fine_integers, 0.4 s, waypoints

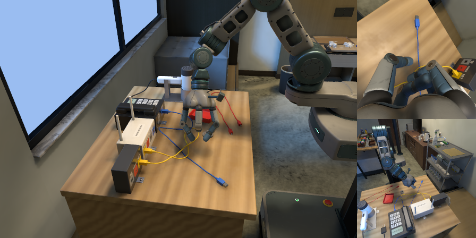R 569 159 81, -3 50 -87, 100 7 0, 25, tips 0 -24 157, -16 0 127, 0 20 157, 23 0 96. Camera 493 912 638, 16 -83 -54, -99 -17 -3
56937,15851,8121,-18538,-19896,-4963,2547,0,-2419,15717,-1564,0,12706,0,2028,15746,2269,0,9627

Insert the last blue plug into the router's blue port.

53741,22017,6954,-13306,-23057,-3595,2593,0,-2424,15715,-1916,0,12321,0,2062,15764,2354,0,9804
